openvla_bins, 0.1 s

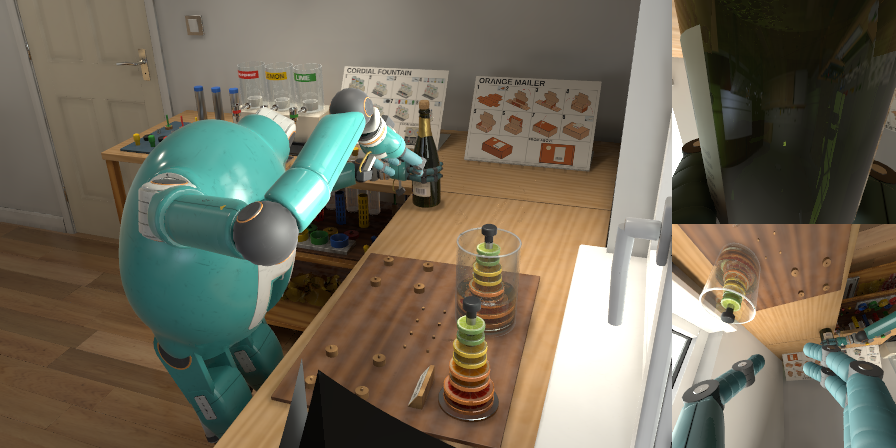R 135 -111 1326, 47 36 81, -80 -22 56, 42, tips 0 -30 146, 12 29 147, -12 29 146. L 308 -165 2010, 99 -1 -15, 13 -46 88, 43, tips 0 36 143, 12 -25 142, -12 -24 142. Base. Camera 880, -6 -89 -44

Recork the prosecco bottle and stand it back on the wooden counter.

128 128 128 128 128 128 84 128 128 128 128 128 128 128 128 128 128 128 128 128 128 128 58 128 128 128 128 128 128 128 128 128 128 128 128
